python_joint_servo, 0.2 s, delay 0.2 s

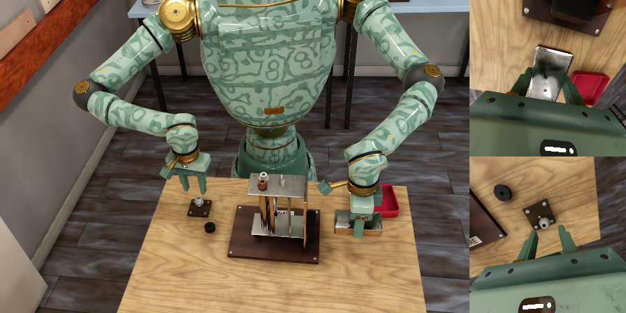R joints 57 59 -72 125 95 -104 -62, 369 -252 63, 0 1 -100, -38 -92 -1, 41. L joints 77 24 -78 74 104 -106 -21, 565 146 86, 0 0 -100, -98 22 0, 58. Torso joints 301. Camera 1248 -108 955, -74 -2 -67, 6 99 -10
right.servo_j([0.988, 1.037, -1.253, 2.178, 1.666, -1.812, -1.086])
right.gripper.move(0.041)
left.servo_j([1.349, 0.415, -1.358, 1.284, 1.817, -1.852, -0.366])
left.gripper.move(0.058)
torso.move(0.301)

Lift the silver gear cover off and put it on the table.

left.servo_j([1.235, 0.364, -1.354, 1.154, 1.656, -1.698, -0.502])
left.gripper.move(0.053)
